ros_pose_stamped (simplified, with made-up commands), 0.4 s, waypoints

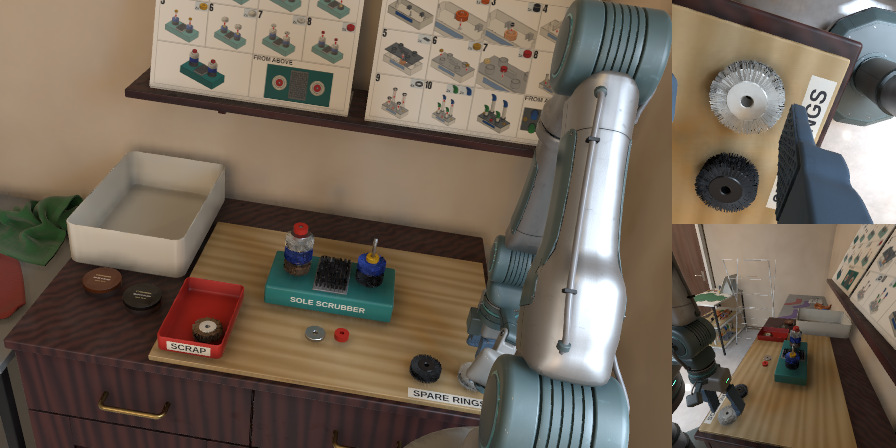R 394 -62 59, 1 0 -100, -99 11 -1, 68. Camera -409 270 855, 84 -5 -54, 1 -99 11
pose: {position: {x: 0.3938, y: -0.0623, z: 0.0594}, orientation: {x: -0.669, y: 0.744, z: -0.002, w: 0.003}}
gripper: {position: 0.0683}

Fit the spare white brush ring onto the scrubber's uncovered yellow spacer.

pose: {position: {x: 0.3933, y: -0.0636, z: 0.0265}, orientation: {x: -0.669, y: 0.744, z: -0.002, w: 0.003}}
